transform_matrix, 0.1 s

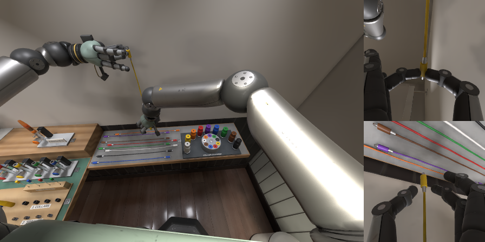R 592 232 980, 36 30 -88, -65 76 -1, 23, tips 0 -21 145, 23 41 147, 0 19 146, -23 41 147. L 597 237 1364, 18 -98 0, 98 18 0, 5, tips 0 10 130, 23 -84 143, 0 -13 131, -23 -77 145. Base. Camera 136 10 1513, 69 6 -72, 8 -100 0
right matrix: -0.672 -0.646 0.361 0.592 -0.575 0.763 0.295 0.232 -0.466 -0.009 -0.885 0.980; gripper: 0.023; thumb: 0.000 -0.021 0.145; index: 0.023 0.041 0.147; middle: 0.000 0.019 0.146; ring: -0.023 0.041 0.147
left matrix: 0.004 0.984 0.177 0.597 -0.004 0.177 -0.984 0.237 -1.000 0.004 0.005 1.364; gripper: 0.005; thumb: 0.000 0.010 0.130; index: 0.023 -0.084 0.143; middle: 0.000 -0.013 0.131; ring: -0.023 -0.077 0.145
base: 0.000 0.000 0.000

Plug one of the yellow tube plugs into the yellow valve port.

right matrix: -0.665 -0.646 0.375 0.589 -0.571 0.763 0.303 0.229 -0.482 -0.012 -0.876 0.981; thumb: 0.000 -0.021 0.144; middle: 0.000 0.020 0.146
left gripper: 0.000; thumb: 0.000 0.001 0.123; index: 0.023 -0.089 0.140; middle: 0.000 0.000 0.124
